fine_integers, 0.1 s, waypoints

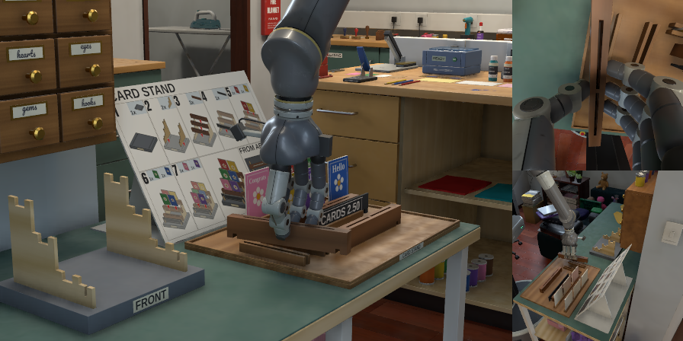R 519 13 78, 6 -9 -99, -15 -99 8, 14, tips 0 -20 175, 30 18 177, 0 18 177, -30 17 178. Base. Camera 174 1230 448, 30 -93 -22, -95 -31 0
51943,1347,7798,30466,-2299,1042,1450,0,-2027,17509,3034,1751,17749,0,1752,17746,-3035,1730,17760,0,0,0

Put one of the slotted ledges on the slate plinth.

53905,3466,8988,30519,-32,1184,38,0,-81,16668,3034,896,17389,0,887,17398,-3034,781,17387,1,1,-2
